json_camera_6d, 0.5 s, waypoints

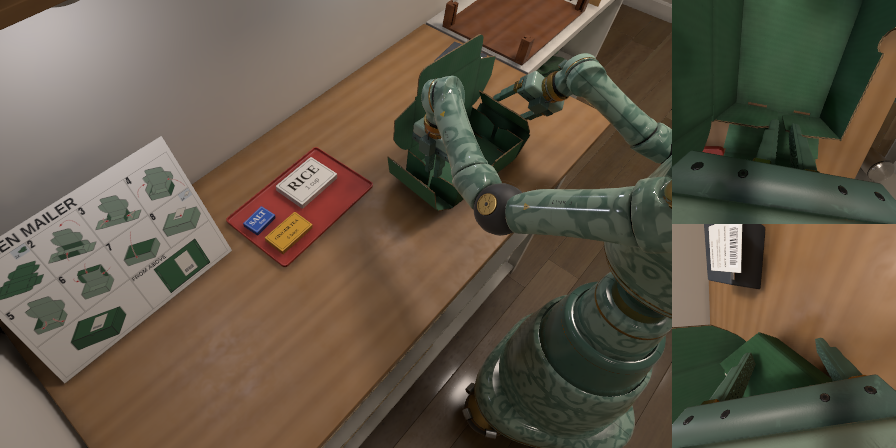R 449 -299 1320, -49 16 86, 81 45 38, 85. L 233 -131 1221, 5 64 77, 65 56 -51, 16. Base. Camera 989, 0 -59 -81
{"right": {"position": [0.449, -0.299, 1.320], "rotation": [0.321, -0.881, 0.347, 0.809, 0.446, 0.383], "gripper": 0.085}, "left": {"position": [0.233, -0.131, 1.221], "rotation": [0.759, -0.526, 0.383, 0.649, 0.565, -0.510], "gripper": 0.016}, "base": [0.000, 0.000, 0.000]}

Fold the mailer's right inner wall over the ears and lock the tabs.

{"right": {"position": [0.403, -0.266, 1.305], "rotation": [0.056, -0.972, 0.227, 0.875, 0.158, 0.458], "gripper": 0.074}, "left": {"position": [0.232, -0.125, 1.229], "rotation": [0.757, -0.529, 0.384, 0.651, 0.561, -0.512], "gripper": 0.020}, "base": [0.000, 0.000, 0.000]}
